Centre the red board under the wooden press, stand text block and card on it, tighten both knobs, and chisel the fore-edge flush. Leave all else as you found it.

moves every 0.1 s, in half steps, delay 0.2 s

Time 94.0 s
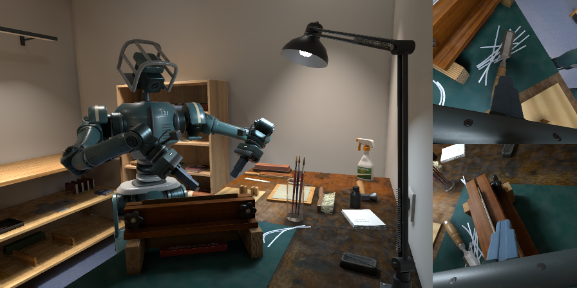C509 R485565455573568502498505400000e385550492 L513576512442577472456500590000e548551601

R512500506494486495500
R504500502499494497500
hold
R500500500
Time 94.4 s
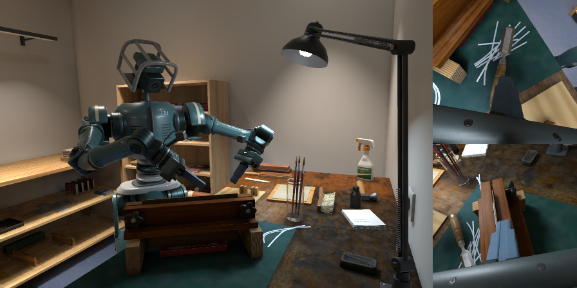C509 R489565457576564511514500401000e388550493 L513578513442576472456500590000e548552601

hold
hold
hold
L500498500
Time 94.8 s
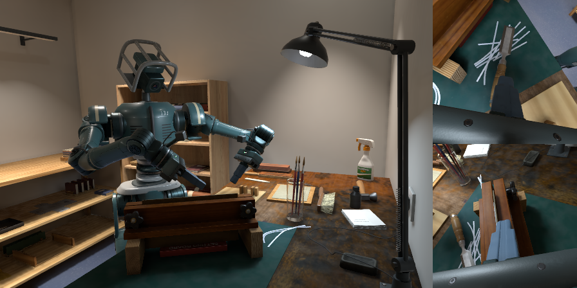C509 R489565457576564511514500401000e388549493 L513578512442576472456500590000e548552601

hold
hold
hold
L496528498500500500540
L491558495500500500540
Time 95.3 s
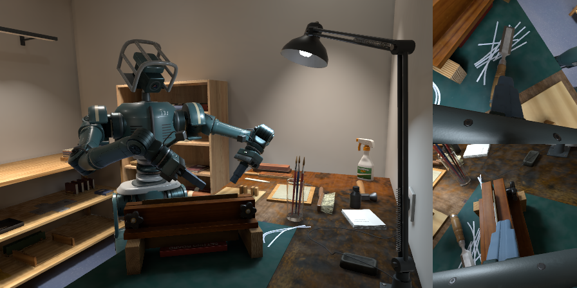C509 R489565457576564511514500401000e388549493 L513578512442576472456500590000e548552601

L487582491500500500540
L485596490500500500540
L487604491500500500537
L488602492
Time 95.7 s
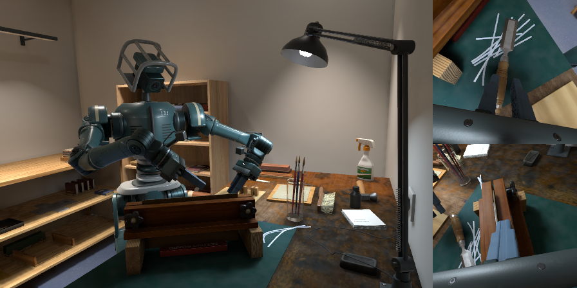C509 R489565457576564511514500401000e388550493 L510595511442576472457500590028e546557601

L492582494
L496558498
L500528500
hold
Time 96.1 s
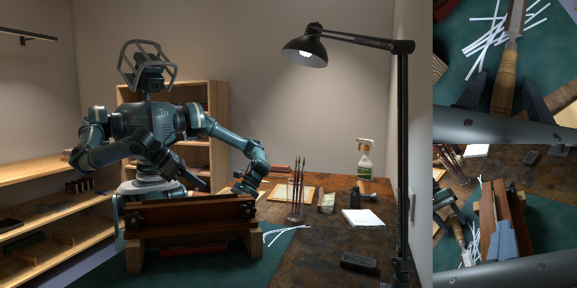C509 R489565456576564511514500401000e388549493 L508613510442576472457500590056e542564600

hold
L500502500500500500460
L500502500500500500460
L500502500500500500460
R500502500 L501502498500500500460
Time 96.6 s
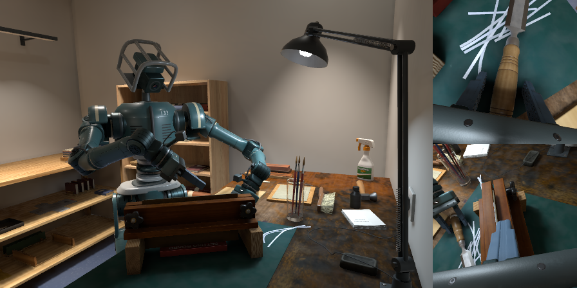C509 R489565457576564511514500401000e388549493 L508614510442576472457500590041e542565600

L501500498500500500463
hold
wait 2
L500474500
L500442500
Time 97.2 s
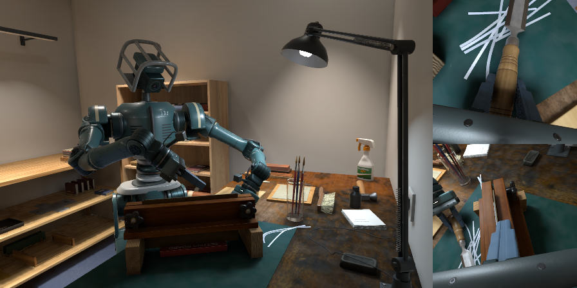C509 R489566457576564511514500401000e388550493 L508614510442576472457500590030e542565600

L500412500
L500396500500500500500
L500392500
L499392502500498500500
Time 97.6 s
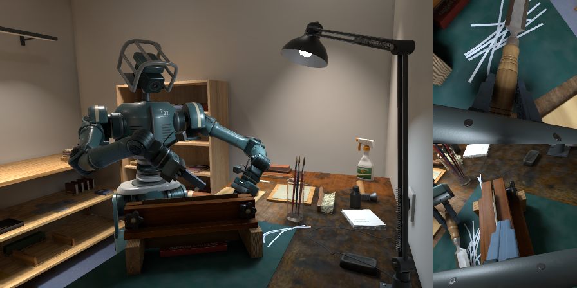C509 R489566457576564511514500401000e388550493 L509600510442577472457500590030e545559600

L498394504499490502500
L497398505499480502500
L495420509502472501500
L496442512502466501500
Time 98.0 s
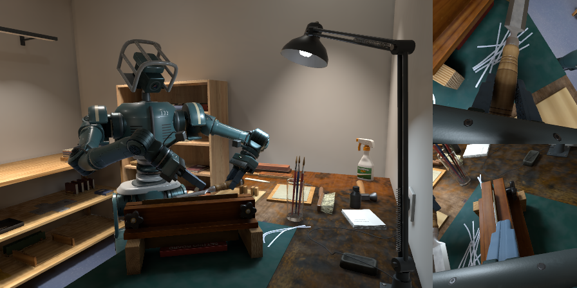C509 R489566457576564511514500401000e388550493 L508577510444577469451500587030e548551600

L496464512502464501500
R500504500 L496478512500464500500
R500520500 L497486510500464500500
R500540500 L498490513501464503500
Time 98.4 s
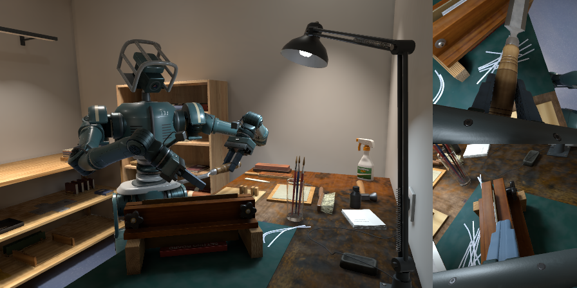C509 R489566457576564511514500401000e388550493 L508565513454578457431499572030e550546607

R500548500 L498496513501464503500
R500546500 L498498513502464501500
R500540500e502524510 L498498513502464501500
R500534500 L498498513500464500500
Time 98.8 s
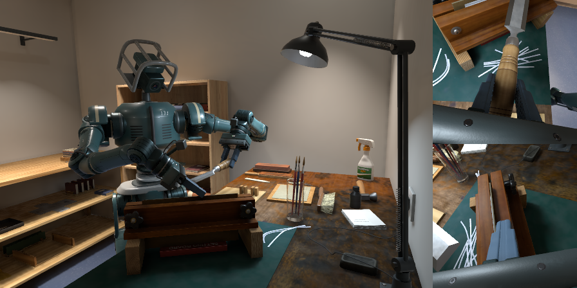C509 R489574457576564511514500401000e388554494 L507564515468578446413499550030e550542612

R498546499 L500500513500464500500
R496556498 L501502512502464501500
R495560497 L501512507504464502500
L501522503502468501500
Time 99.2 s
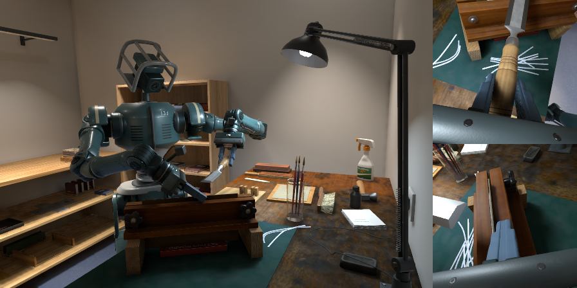C509 R489575457579560510514498401000e388556495 L506563519486578439402499521030e551541614

L502536496502480501500
L505542491502492501500
L505528491500498500500
hold
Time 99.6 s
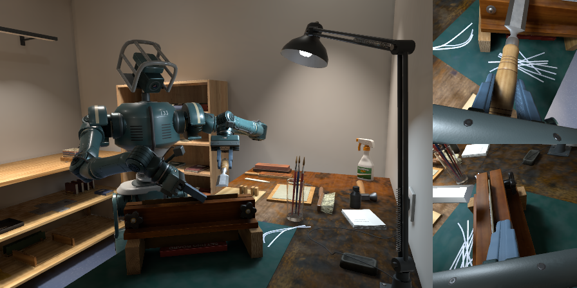C509 R489575457580559510514498401000e387557495 L506570520496579439400499504030e550544613

hold
hold
hold
hold
L504502493
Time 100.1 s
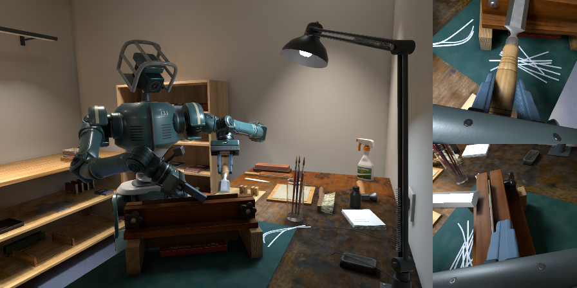C509 R489575457580559510514498401000e387557495 L506571520496579439400499504030e550544613

L504504488
L504504488
hold
hold
L508510488500498500500
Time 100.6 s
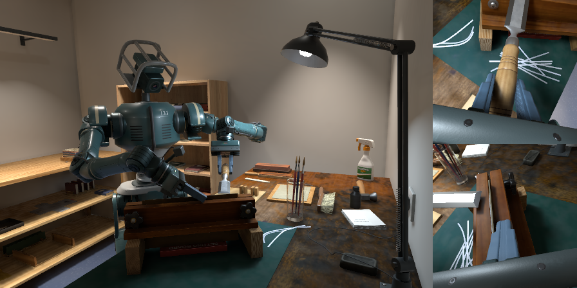C509 R489575457580559510514498401000e387557495 L507571519496579439400499504030e550545613

L511518483
L509516482501498498500
L505508482503500499500
L505504482
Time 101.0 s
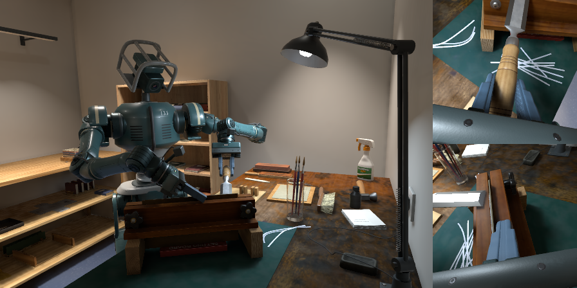C509 R489575457580559510514498401000e387557495 L508574517498579439400500503030e550546612

L506504485
L504502488
hold
hold
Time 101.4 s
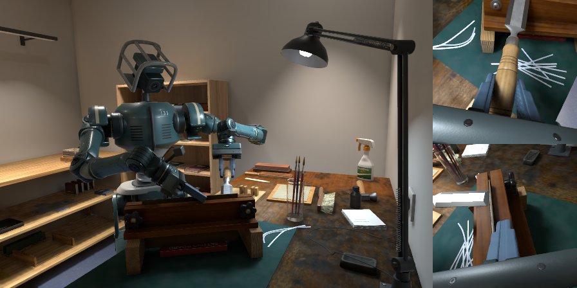C509 R489575457580559510514498401000e387557495 L508574516497580440400500504030e549547610

hold
L502502487
L498502486
L490504484
L484504483
L476502481
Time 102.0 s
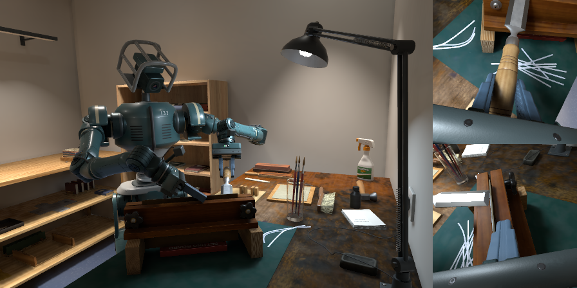C509 R489575457580559510514498401000e387557495 L508574516498580440400500503030e549548608

R496560495 L466502478
L453504478
L443504475
L437504474
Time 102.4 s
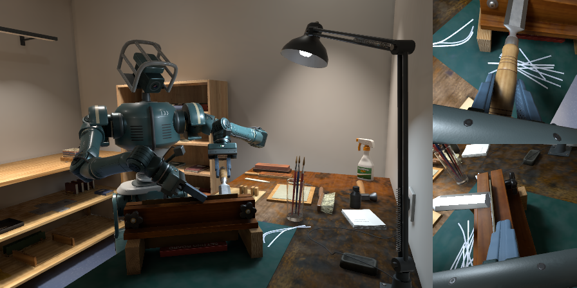C509 R489575457580560510514498401000e388557495 L503574515501580440400500499031e548552601

L445504481
L443500480
L446502479
L440502476
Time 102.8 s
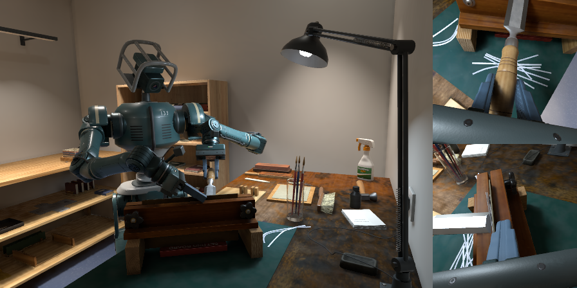C509 R489575457580559510514498401000e387557495 L490574512499580440400500501030e544557589

L446502479
L442502477
L446504479
L446500479
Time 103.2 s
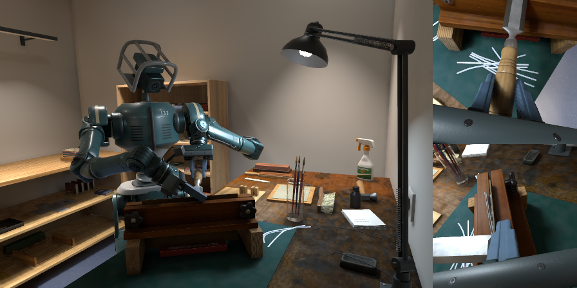C509 R489575457580559510514498401000e387557495 L478574510499580440400500502030e537561576

L444502478
L446502479
L448502483
L444502478
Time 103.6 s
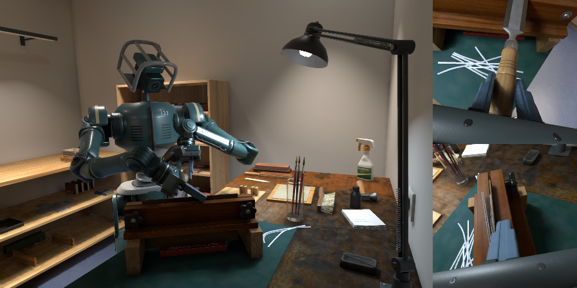C509 R489575457580559510514498401000e387557495 L465574508499580440400500501030e528563565

L446504479
L444502478
L447504480
L446502479
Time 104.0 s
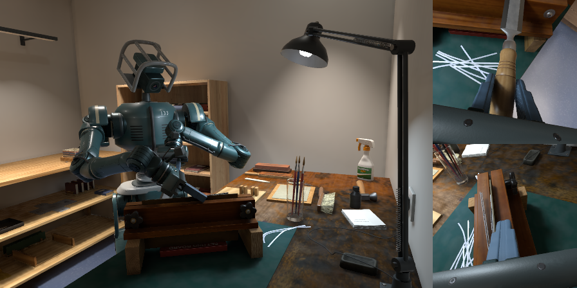C509 R489575457580560510514498401000e387557495 L454574506499580440400500501030e518564555

L452504484
L472502485
hold
hold
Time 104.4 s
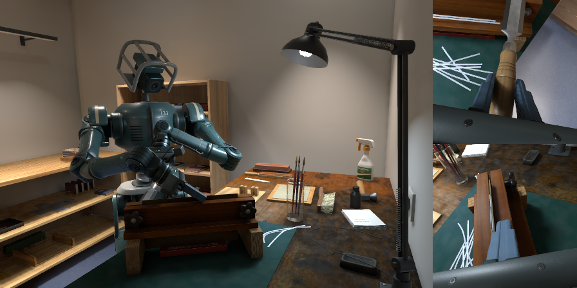C509 R489575457580559510514498401000e387557495 L443574503498580440400500503030e510564549

hold
L510496516497500501500e520480501
L523488539496500500500e543458504
L556490544e578442524
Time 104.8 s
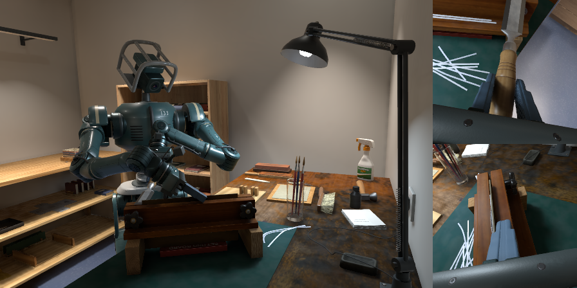C509 R489575457580559510514498401000e387557495 L443573505498579439400500503030e512562549

L586496535e604432551
L604500524e609442581
L609502515e600464603
L609504511
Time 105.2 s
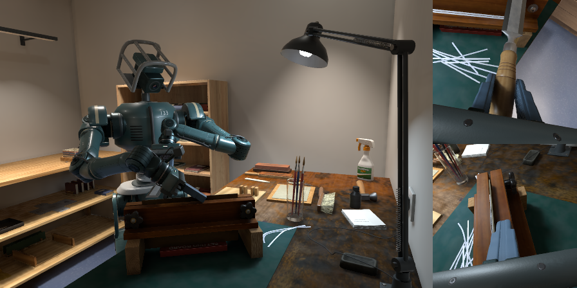C509 R489575457580559510514498401000e387557495 L459572514498578438400500503030e531549560

L607504510
L607504510
L607504510
L607504510
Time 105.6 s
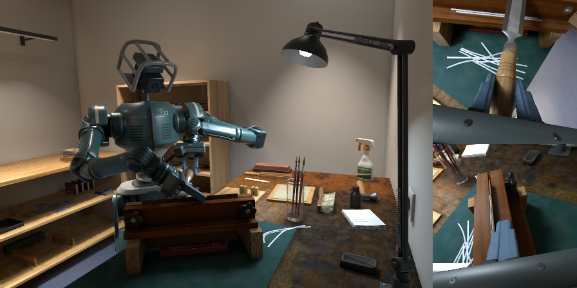C509 R489575457580559510514498401000e387557495 L479572517498578438400500503030e547544587

L605504509
L588508500
L564512493
L536508491
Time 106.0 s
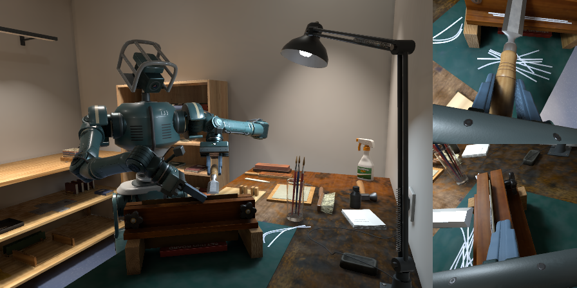C509 R489575457580559510514498401000e387557495 L503573520498578438400500503030e551538612

L514504494
hold
hold
hold
